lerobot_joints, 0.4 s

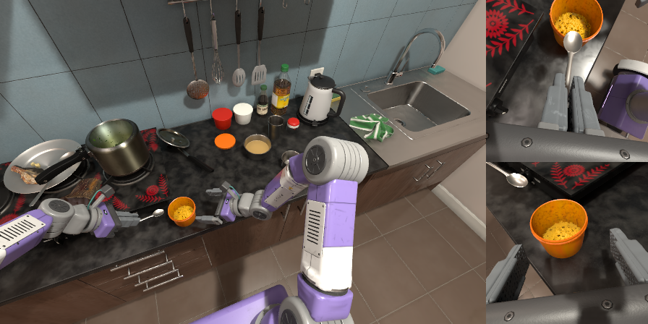R joints 13 38 4 130 117 40 -8, 466 -50 935, 54 71 -46, 82 -58 6, 94. L joints 32 28 23 107 9 40 87, 473 177 979, 18 -56 -81, -95 -31 0, 8. Torso joints 228. Camera 42 -28 1663, 60 -23 -77, -36 -93 0
{"right_j1.pos": 13.4, "right_j2.pos": 38.1, "right_j3.pos": 3.7, "right_j4.pos": 130.4, "right_j5.pos": 116.6, "right_j6.pos": 39.7, "right_j7.pos": -7.6, "right_grip.pos": 100, "left_j1.pos": 32.4, "left_j2.pos": 27.9, "left_j3.pos": 22.9, "left_j4.pos": 107.2, "left_j5.pos": 9.1, "left_j6.pos": 39.8, "left_j7.pos": 87.0, "left_grip.pos": 8, "t1.pos": 227.9}

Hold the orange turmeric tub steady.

{"right_j1.pos": 10.0, "right_j2.pos": 47.1, "right_j3.pos": 4.0, "right_j4.pos": 123.7, "right_j5.pos": 119.4, "right_j6.pos": 36.0, "right_j7.pos": -6.9, "right_grip.pos": 100, "left_j1.pos": 32.4, "left_j2.pos": 27.9, "left_j3.pos": 23.0, "left_j4.pos": 107.2, "left_j5.pos": 9.2, "left_j6.pos": 39.9, "left_j7.pos": 86.9, "left_grip.pos": 0, "t1.pos": 227.9}
